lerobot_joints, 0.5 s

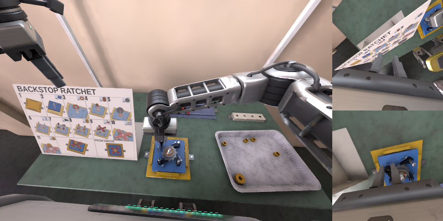R joints 83 8 -102 106 -101 80 98, 316 38 76, 0 -1 -100, 2 -100 1, 18. L joints 138 69 -114 116 114 -102 -1, 345 304 331, 0 0 -100, -73 -68 0, 30. Torso joints 470. Base. Head 4 50. Camera 117 5 498, 64 4 -77, 7 -100 0
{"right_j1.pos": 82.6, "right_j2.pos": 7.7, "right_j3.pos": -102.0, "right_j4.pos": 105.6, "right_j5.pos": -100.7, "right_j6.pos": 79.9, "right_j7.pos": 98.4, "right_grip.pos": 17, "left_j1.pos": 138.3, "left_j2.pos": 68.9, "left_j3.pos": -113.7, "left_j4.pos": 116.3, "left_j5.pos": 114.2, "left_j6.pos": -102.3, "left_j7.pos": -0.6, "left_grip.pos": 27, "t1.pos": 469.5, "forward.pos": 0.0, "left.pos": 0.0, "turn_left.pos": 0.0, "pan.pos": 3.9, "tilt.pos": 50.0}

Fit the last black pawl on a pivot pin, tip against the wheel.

{"right_j1.pos": 81.3, "right_j2.pos": 7.5, "right_j3.pos": -103.2, "right_j4.pos": 104.7, "right_j5.pos": -102.2, "right_j6.pos": 78.8, "right_j7.pos": 98.2, "right_grip.pos": 0, "left_j1.pos": 138.3, "left_j2.pos": 68.9, "left_j3.pos": -113.7, "left_j4.pos": 116.3, "left_j5.pos": 114.2, "left_j6.pos": -102.3, "left_j7.pos": -0.6, "left_grip.pos": 27, "t1.pos": 469.5, "forward.pos": 0.0, "left.pos": 0.0, "turn_left.pos": 0.0, "pan.pos": 3.7, "tilt.pos": 50.0}
